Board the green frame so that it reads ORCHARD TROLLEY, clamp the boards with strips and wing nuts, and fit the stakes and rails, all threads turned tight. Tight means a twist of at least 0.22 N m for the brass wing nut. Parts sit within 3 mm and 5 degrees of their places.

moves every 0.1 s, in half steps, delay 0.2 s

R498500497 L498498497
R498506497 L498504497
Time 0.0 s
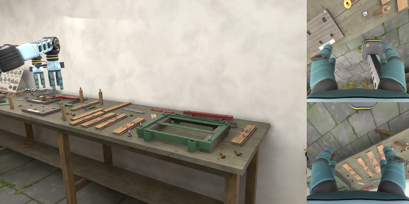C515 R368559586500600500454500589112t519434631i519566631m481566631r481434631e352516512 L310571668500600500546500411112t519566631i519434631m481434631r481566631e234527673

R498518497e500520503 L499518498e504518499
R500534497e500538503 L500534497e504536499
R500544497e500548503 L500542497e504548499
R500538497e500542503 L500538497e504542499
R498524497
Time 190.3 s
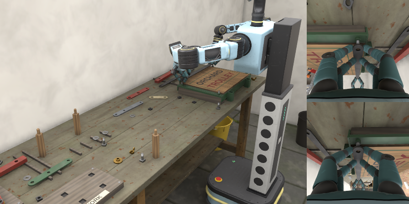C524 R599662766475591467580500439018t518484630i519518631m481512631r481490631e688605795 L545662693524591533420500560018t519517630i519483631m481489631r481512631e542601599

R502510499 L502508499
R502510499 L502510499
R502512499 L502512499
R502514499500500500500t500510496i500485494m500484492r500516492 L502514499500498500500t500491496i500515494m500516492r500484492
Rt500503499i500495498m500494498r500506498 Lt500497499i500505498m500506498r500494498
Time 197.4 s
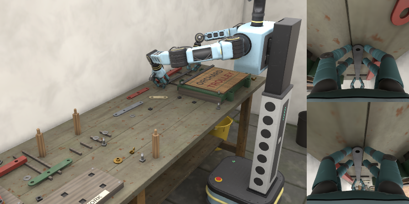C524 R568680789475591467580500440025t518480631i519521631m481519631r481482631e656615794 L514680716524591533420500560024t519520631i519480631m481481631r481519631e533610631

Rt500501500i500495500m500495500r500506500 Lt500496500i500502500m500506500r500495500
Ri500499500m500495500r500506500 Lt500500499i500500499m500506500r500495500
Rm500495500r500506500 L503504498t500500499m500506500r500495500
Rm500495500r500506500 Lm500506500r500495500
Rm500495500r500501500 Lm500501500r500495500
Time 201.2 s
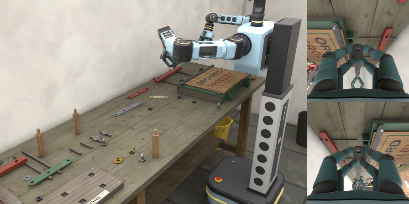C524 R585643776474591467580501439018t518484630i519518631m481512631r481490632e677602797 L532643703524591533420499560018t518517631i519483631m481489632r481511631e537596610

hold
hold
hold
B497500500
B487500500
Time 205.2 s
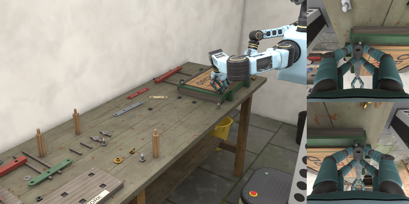C524 R648662729474591467580501440017t518484630i519518631m481512631r481490632e737606760 L594662657525591533420500560018t518517631i519483630m481489632r481511631e590602563

R503514498t500513495i500479491 L502514499
R502520499m500479489 L502520499t500491497i500515494m500517492r500484493
Rt500508497i500486494m500486493r500514493 Lt500497499i500505498m500506498r500494498
Rt500499499i500497498m500500498r500498498 L500520500497500500500t500501500i500499500m500499500r500501500
Rt500492501i500506500m500510500r500487500 Lt500503500i500496500m500496500r500503500
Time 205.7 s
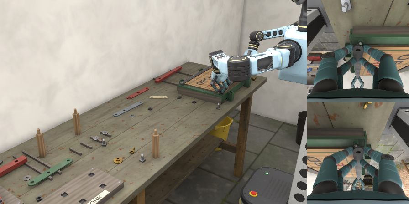C524 R648663729473590466580502440016t518485630i519517631m481512631r481490631e737606760 L595663657524591535420499560018t518517631i519483630m481489631r481512631e590602563

Rt500491501i500507501m500513501r500485501 Lt500505500i500495500m500494500r500505501
R501514502i500508501m500515502r500483503 Lt500508500i500491500m500484500r500515501
Rt500497500i500504500m500516502r500482504 Lt500504500i500496500m500482500r500517502
Ri500501500m500507501r500491502 Lm500481501r500520503
Rm500500501r500500501 Lm500491500r500518503
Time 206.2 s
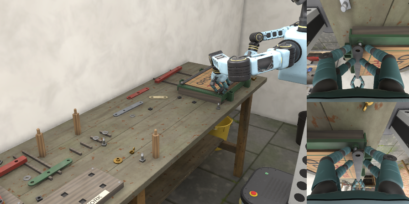C524 R648665729474591467580501440032t518476631i519525631m481525631r481475631e737607760 L595664657525591534420499560033t518525631i519476631m481479630r481516628e590603563

Rm500497500r500504500 Lm500501500r500505501
Li500500501m500505501r500497501
Lr500494500
Lr500495500
Rm500499500
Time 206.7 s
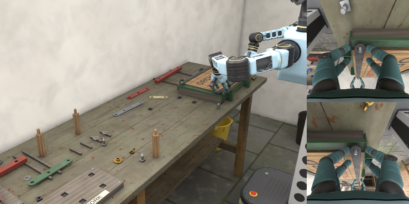C524 R648665729474591467580501440032t518476631i519524631m481525631r481475632e737606760 L594665657525591533420500560033t518524631i519476631m481475631r481527632e590603563

Lr500498500
R502500499
hold
R500498500 L500498500
R498494501 L497498502
R497484502 L495488504
R498468501 L497476502
R501452502 L498460501498500501500
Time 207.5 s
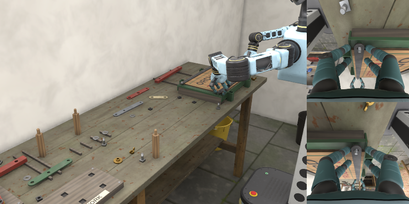C524 R647664730474591467580501440032t518476631i519524631m481524631r481476631e737606760 L594665657525591533420500560032t518524631i519476631m481476631r481524631e589603564

R504440502 L503450500494500505500
R510444523505506493500t500502500i500496499m500496499r500505499 L503452500483500514500
R519458554515518483500t500505499i500491498m500491498r500510498e498492501 L504462502467500523500e471472556
R529476585525528473500t500502500i500497499m500497499r500504499e492482503 L504474505458500531500
R535490605531536465500t500499501i500502501m500502501r500497501 L504482505456500532500
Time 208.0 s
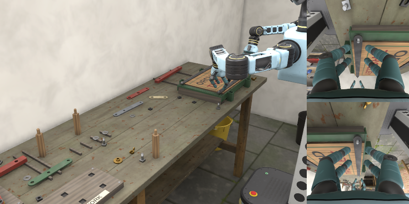C524 R649654735478594473576499435024t518479630i519519630m481519630r481481630e738604760 L594656657517596522420500560032t518524631i519476631m481476631r481524631e587600567

R536500610534538463500t500498501r500495501 L502486503464500529500
R534510601534540463500m500503501 L503490500473500521500
R528524580529532469500 L502492499484500512500
R521536555
R512540531 L502498499
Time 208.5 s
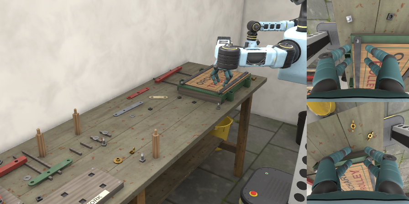C524 R656655755496600495558498419029t518477631i519522631m481522631r481477631e735602761 L594654657501600501420500560032t518524631i519476631m481476631r481524631e582595581

R508534514505502496500
R504522505
hold
R502504499
hold
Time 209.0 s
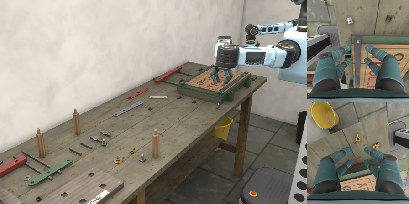C524 R657661759500600499555500417029t518477631i519523631m481523631r481477631e734603761 L594653658500600500420500560032t518524631i519476631m481476631r481524631e582594582

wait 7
R503506500t500506500i500494500m500495500r500505500
R507514502
R511524504t500506500m500495500r500505500
R514528504t500506500i500494500m500495500r500505500
R514530504m500495500r500505500
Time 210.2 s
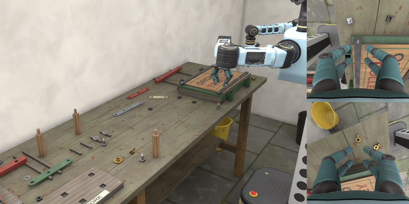C524 R658663759500600500555500417020t518482631i519518631m481519631r481481631e735604761 L594654658500600500420500560032t518524631i519476631m481476631r481524631e582594582

R514530504t500503499i500496499m500496499r500504499
R514532504t500507497i500490496m500490496r500510496
R512532506501502502500t500501500i500499500m500498500r500502500
R512532506t500499501
R511530504m500503502
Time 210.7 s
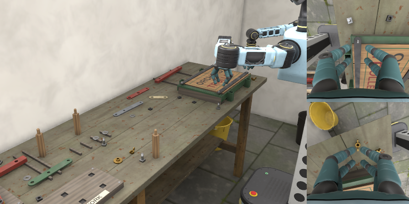C524 R661670761500600500555500417003t518490630i519509629m481510629r481490629e737605760 L594654658500600500420500560032t518524631i519476631m481476631r481524631e582594582

R507528502
R506526501
R503526500
R502524499
R500522497
